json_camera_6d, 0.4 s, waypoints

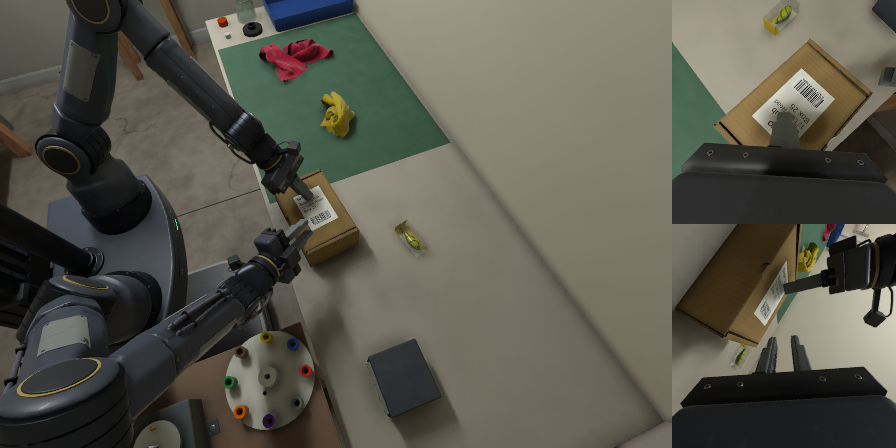R -72 12 752, 50 -57 65, -29 -82 -50, 20. L -74 -75 857, 57 57 60, -38 82 -42, 0. Base. Camera 820, -4 -47 -88
{"right": {"position": [-0.072, 0.012, 0.752], "rotation": [-0.813, -0.062, 0.579, -0.291, -0.818, -0.496], "gripper": 0.020}, "left": {"position": [-0.074, -0.075, 0.857], "rotation": [0.730, -0.016, -0.683, -0.377, 0.825, -0.422], "gripper": 0.000}, "base": [0.000, 0.000, 0.000]}

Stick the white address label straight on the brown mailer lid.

{"right": {"position": [-0.092, 0.007, 0.685], "rotation": [-0.812, -0.066, 0.580, -0.291, -0.816, -0.500], "gripper": 0.066}, "left": {"position": [-0.060, -0.051, 0.851], "rotation": [0.731, -0.017, -0.683, -0.375, 0.825, -0.422], "gripper": 0.000}, "base": [0.000, 0.000, 0.000]}
